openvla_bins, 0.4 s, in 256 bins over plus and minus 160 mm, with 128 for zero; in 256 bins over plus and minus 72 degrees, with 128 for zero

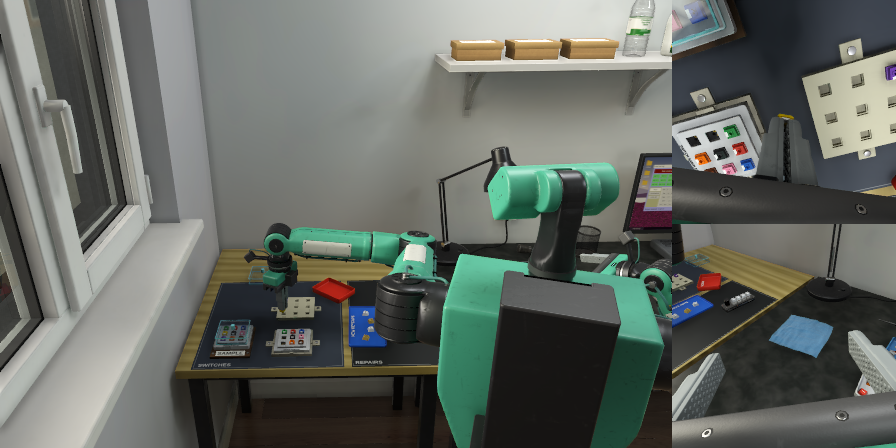R 600 114 1363, -58 -2 81, 74 -44 51, 110. L -152 230 1545, 1 91 41, 45 -38 81, 3. Base. Camera 924, -1 -91 -42

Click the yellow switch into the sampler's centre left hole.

128 128 128 128 128 128 255 130 137 107 127 66 100 10 128 128 128
